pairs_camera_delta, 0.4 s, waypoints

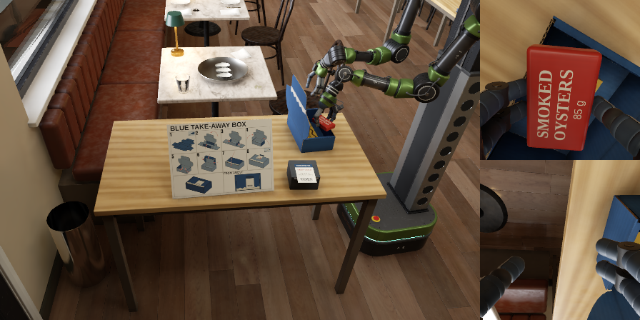R 367 -365 2052, -33 78 53, 29 62 -73, 66, tips 0 -42 146, 12 41 146, -12 41 147. L 390 -179 1851, -2 77 64, -83 34 -44, 53, tips 0 35 145, 12 -35 146, -12 -35 147. Base. Camera 1173, 3 -76 -65

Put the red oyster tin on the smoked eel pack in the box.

R: position x=+0 y=-13 z=+13 rotation rx=-0.4 ry=+3.7 rz=+4.9 grip=+1 thumb thumb_x=+0 thumb_y=+0 thumb_z=+0 index index_x=+0 index_y=+0 index_z=+0 middle middle_x=+0 middle_y=+0 middle_z=+0 | L: position x=-46 y=-38 z=+36 rotation rx=-0.4 ry=+17.5 rz=+15.6 grip=-15 thumb thumb_x=+0 thumb_y=-10 thumb_z=-2 index index_x=+0 index_y=+8 index_z=-1 middle middle_x=+0 middle_y=+8 middle_z=-1 | base forward=+0 left=+0 turn_left=+0.0
